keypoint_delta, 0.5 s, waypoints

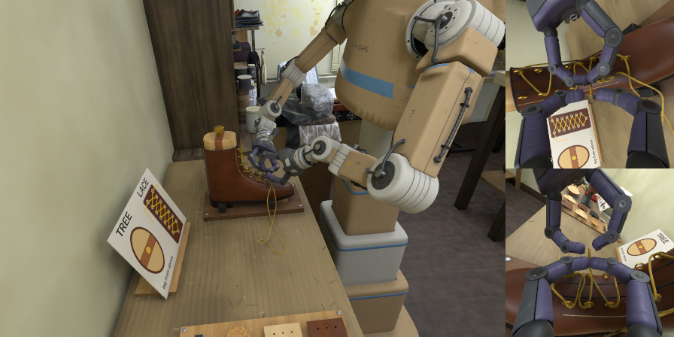R 10 495 806, -7 26 -96, -86 -50 -7, 0, tips 0 -8 131, 0 7 132. L 12 491 797, -71 53 46, 53 83 -15, 13, tips 0 15 131, 0 -14 130. Base. Camera 642, -2 51 86, 100 5 0

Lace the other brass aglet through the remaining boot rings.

R509481499468535516469533517t500510492i500483488 L482503473529493542518489534t500500500i500500500 B500500500
